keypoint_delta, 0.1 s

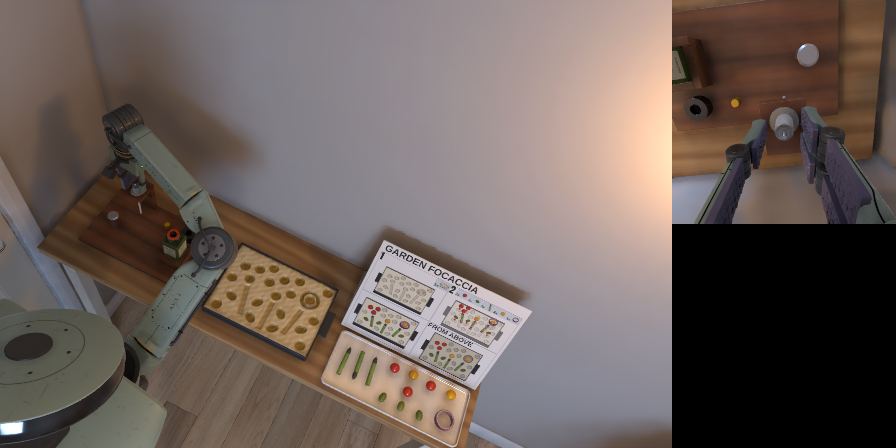R -297 1231 823, 0 100 0, -87 0 50, 32. Base. Camera 1397, 17 84 52, 98 -20 0

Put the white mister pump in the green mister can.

R500511500 B500500500
